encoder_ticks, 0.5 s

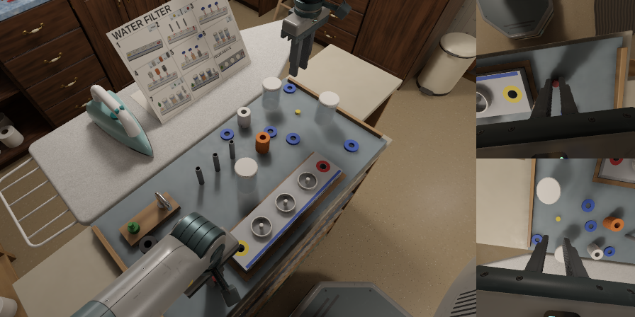R joints 108 41 -110 86 -76 83 -138, 677 -297 177, 0 0 -100, 1 100 0, 32. L joints 101 48 -121 129 -99 68 -100, 461 240 32, 0 0 -100, 1 100 0, 15. Torso joints 744. Base. Camera 303 285 738, 41 -37 -83, -70 -71 -3
3274,2510,791,3024,1183,2988,481,32,3201,2597,673,3520,923,2821,915,15,744,0,0,2048

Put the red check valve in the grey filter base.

3273,2511,790,3023,1182,2987,480,32,3251,2533,712,3531,1000,2844,967,10,745,0,0,2048
